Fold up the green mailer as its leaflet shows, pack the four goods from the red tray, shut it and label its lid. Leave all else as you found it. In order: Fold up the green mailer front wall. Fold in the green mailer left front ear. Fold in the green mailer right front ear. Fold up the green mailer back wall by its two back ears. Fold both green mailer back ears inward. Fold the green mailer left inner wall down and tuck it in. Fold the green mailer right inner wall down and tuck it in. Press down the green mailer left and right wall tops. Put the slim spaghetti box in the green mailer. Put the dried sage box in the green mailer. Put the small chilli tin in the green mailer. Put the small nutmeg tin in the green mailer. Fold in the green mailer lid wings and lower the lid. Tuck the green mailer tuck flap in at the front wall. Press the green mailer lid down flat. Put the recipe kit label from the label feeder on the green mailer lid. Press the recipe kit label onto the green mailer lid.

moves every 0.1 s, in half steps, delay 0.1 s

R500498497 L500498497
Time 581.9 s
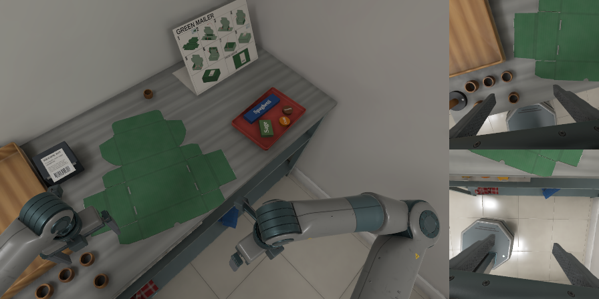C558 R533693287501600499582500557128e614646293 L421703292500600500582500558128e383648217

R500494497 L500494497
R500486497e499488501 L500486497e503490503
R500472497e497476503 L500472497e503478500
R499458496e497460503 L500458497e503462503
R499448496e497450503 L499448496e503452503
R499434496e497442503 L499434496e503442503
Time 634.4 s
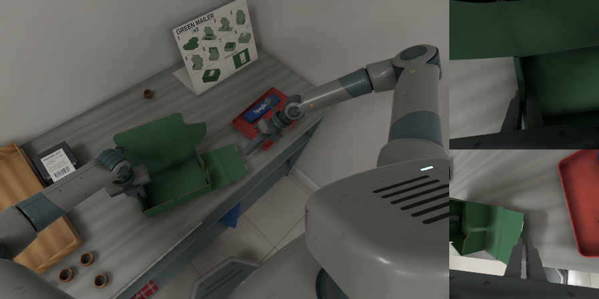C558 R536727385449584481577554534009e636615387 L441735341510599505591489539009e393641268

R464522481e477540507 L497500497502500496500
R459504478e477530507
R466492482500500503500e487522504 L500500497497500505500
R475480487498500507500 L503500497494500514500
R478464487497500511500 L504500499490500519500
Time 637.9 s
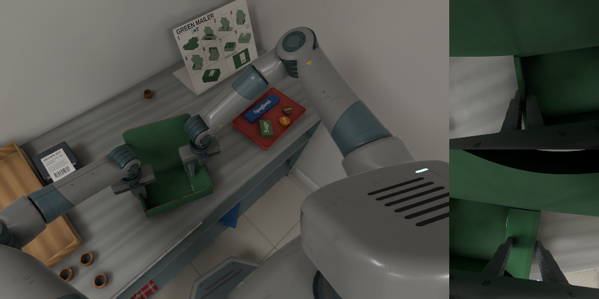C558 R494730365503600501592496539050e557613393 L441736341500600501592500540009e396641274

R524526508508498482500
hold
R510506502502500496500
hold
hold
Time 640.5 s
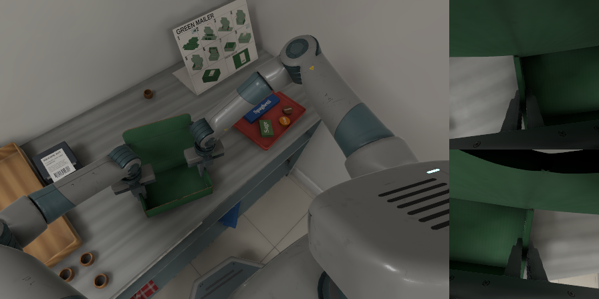C558 R497735366500600500592499539010e560618394 L441735341499600501592500540009e396640275

hold
hold
hold
R504522499500500500540 L503500500499500499535
R501496499500498500540 L503494500
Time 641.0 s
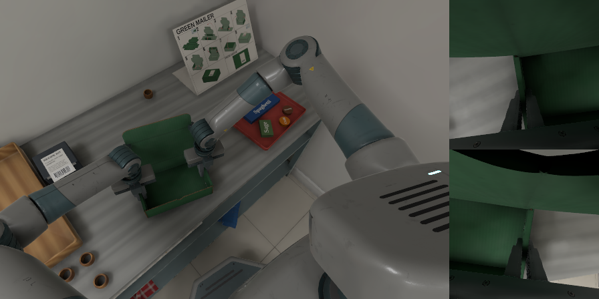C558 R497735366500600500592499539009e560619393 L441736341499600501592500540009e396641275

R497450500499498501537 L501460501
R501400499500500500500e514428506 L500420497500500503500e493478501
R514392498505500490500 L496400490497500511500e492440515
R527404503510500478500 L488406487492500521500
R536432513513500470500 L477432489487500530500
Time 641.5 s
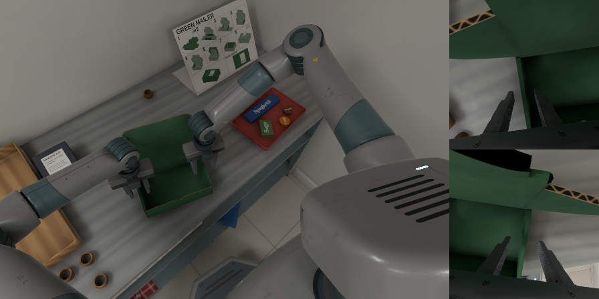C558 R497724367503600502592496539060e561611394 L441724341497600499592503540044e395637275

R540462518513500467500 L471466488484500533500
R532496515510500475500 L479500492487500525500
R518518505 L489522494
R508532500 L497534494
R504536499 L500534497
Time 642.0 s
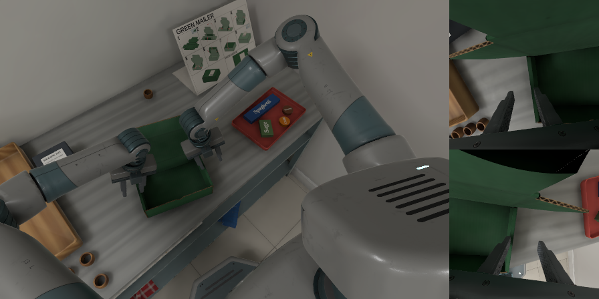C558 R503719369520598508590478539060e554604391 L437719339480598491590522539044e398629283

R503528497 L500532497
R504522499 L499528496
R504504499 L499510496
R513484502500502497500 L493488495500504500500
R553472514501516499500e549470513 L472464490513522494500
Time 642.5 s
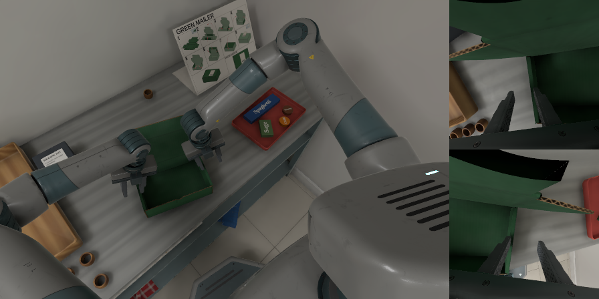C558 R503720369519598508590479539059e554606392 L437720339480598492590521539043e398630283

R599462530503534503500e602460524 L448442484526544484500
R632460546504548507500 L431424476537558478500
R637464560504552510500 L425422476540566475500
R617478589504552510500e676512517 L422426481540566475500
R593490613502552509500e657528507 L421434490538564474500
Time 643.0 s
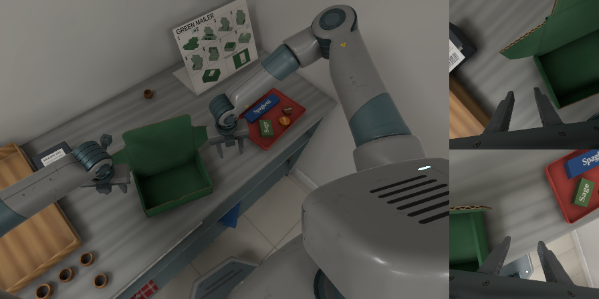C558 R524713378517598505598482513060e576599396 L425708336495599516600504508044e386623259

R571498627501550507500e629540500 L424442509537562475500
R556500629501548507500e601542496 L428450524535560476500
R550502627502546509500 L435462545537558478500
R548504629502546509500 L443476562537556478500e504544499
R548504632504546510500 L453486577537558478500e511574533
